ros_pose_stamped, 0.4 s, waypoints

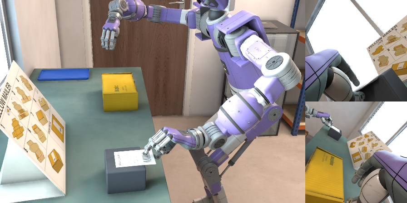R 551 -129 1015, 15 25 -96, 35 89 29, 30, tips 15 24 124, 21 69 126, 4 70 125, -12 70 121. L 512 577 899, 82 23 -53, -51 -15 -85, 6, tips 15 -32 124, 16 -61 125, 6 -44 74, -10 -40 66. Base. Camera 690 1401 1480, -20 -88 -44, -98 21 2
right_pose: {position: {x: 0.5507, y: -0.1285, z: 1.0149}, orientation: {x: 0.189, y: 0.971, z: 0.138, w: 0.049}}
right_gripper: {position: 0.0300}
right_thumb: {thumb_x: 0.0151, thumb_y: 0.0243, thumb_z: 0.1243}
right_index: {index_x: 0.0211, index_y: 0.0689, index_z: 0.1256}
right_middle: {middle_x: 0.0041, middle_y: 0.0698, middle_z: 0.1250}
right_ring: {ring_x: -0.0123, ring_y: 0.0697, ring_z: 0.1214}
left_pose: {position: {x: 0.5116, y: 0.5766, z: 0.8986}, orientation: {x: -0.699, y: 0.524, z: -0.293, w: 0.387}}
left_gripper: {position: 0.0056}
left_thumb: {thumb_x: 0.0155, thumb_y: -0.0318, thumb_z: 0.1241}
left_index: {index_x: 0.0157, index_y: -0.0611, index_z: 0.1253}
left_middle: {middle_x: 0.0064, middle_y: -0.0436, middle_z: 0.0743}
left_ring: {ring_x: -0.0100, ring_y: -0.0401, ring_z: 0.0661}
base: {forward: 0.0000, left: 0.0000, turn_left: 0.000}

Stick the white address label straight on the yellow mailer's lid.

right_pose: {position: {x: 0.5507, y: -0.1283, z: 1.0150}, orientation: {x: 0.189, y: 0.971, z: 0.138, w: 0.049}}
right_thumb: {thumb_x: 0.0152, thumb_y: 0.0247, thumb_z: 0.1245}
left_pose: {position: {x: 0.5115, y: 0.5767, z: 0.8985}, orientation: {x: -0.700, y: 0.525, z: -0.293, w: 0.387}}
left_gripper: {position: 0.0000}
left_thumb: {thumb_x: 0.0148, thumb_y: -0.0376, thumb_z: 0.1241}
left_index: {index_x: 0.0157, index_y: -0.0536, index_z: 0.1254}
left_middle: {middle_x: 0.0063, middle_y: -0.0439, middle_z: 0.0748}
left_ring: {ring_x: -0.0101, ring_y: -0.0401, ring_z: 0.0655}
base: {forward: 0.0000, left: -0.0001, turn_left: 0.000}
